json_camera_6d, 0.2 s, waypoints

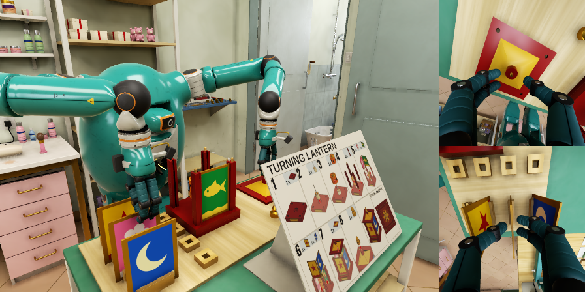R -163 137 578, 0 95 30, 64 23 -74, 15, tips 0 -16 145, 12 16 146, -12 16 147. L 164 79 965, 1 95 30, -48 27 -83, 38, tips 0 28 145, 12 -27 147, -12 -27 146. Base. Camera 459, -1 -95 -30
{"right": {"position": [-0.163, 0.137, 0.578], "rotation": [0.771, -0.192, 0.608, 0.637, 0.227, -0.737], "gripper": 0.015, "thumb": [0.000, -0.016, 0.145], "index": [0.012, 0.016, 0.146], "middle": [-0.012, 0.016, 0.147]}, "left": {"position": [0.164, 0.079, 0.965], "rotation": [0.877, 0.141, -0.459, -0.480, 0.270, -0.834], "gripper": 0.038, "thumb": [0.000, 0.028, 0.145], "index": [0.012, -0.027, 0.147], "middle": [-0.012, -0.027, 0.146]}, "base": [0.000, 0.000, 0.000]}

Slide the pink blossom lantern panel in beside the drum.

{"right": {"position": [-0.163, 0.148, 0.581], "rotation": [0.771, -0.199, 0.605, 0.637, 0.230, -0.736], "gripper": 0.008, "thumb": [0.000, -0.011, 0.145], "index": [0.012, 0.012, 0.146], "middle": [-0.012, 0.011, 0.147]}, "left": {"position": [0.164, 0.079, 0.964], "rotation": [0.877, 0.148, -0.456, -0.480, 0.271, -0.834], "gripper": 0.038, "thumb": [0.000, 0.028, 0.146], "index": [0.012, -0.027, 0.147], "middle": [-0.012, -0.027, 0.146]}, "base": [0.000, 0.000, -0.001]}
